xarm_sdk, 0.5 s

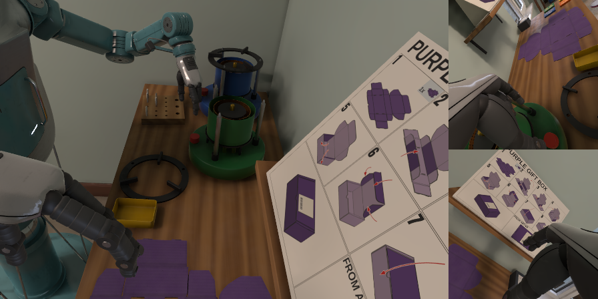R 523 -408 445, 29 0 -96, 96 0 29, 96, tips 15 -12 123, 21 106 124, 4 106 125. L 503 246 211, -1 0 -100, -66 76 0, 46, tips 15 -5 124, 15 -88 125, 6 -44 74. Base. Camera 654 -555 710, -3 78 -63, 99 12 10
right.set_servo_cartesian([523.5, -407.8, 445.3, 162.9, -0.1, 90.1])
right.set_gripper_position(850)
right.move_thumb(15.0, -12.0, 123.1)
right.move_index(21.2, 105.6, 124.3)
right.move_middle(4.1, 106.3, 125.3)
left.set_servo_cartesian([503.3, 245.9, 211.0, 179.8, -0.3, -139.0])
left.set_gripper_position(408)
left.move_thumb(14.9, -4.9, 124.4)
left.move_index(15.1, -88.4, 125.5)
left.move_middle(6.3, -43.6, 74.0)
base.move(0.0, 0.0, 0.0)

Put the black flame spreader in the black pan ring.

left.set_servo_cartesian([576.0, 273.4, 266.9, 179.5, -0.2, -118.1])
left.move_thumb(15.2, -4.5, 124.4)
left.move_index(15.0, -88.6, 125.6)
left.move_middle(6.3, -43.2, 73.6)
base.move(-0.1, 0.1, 0.0)
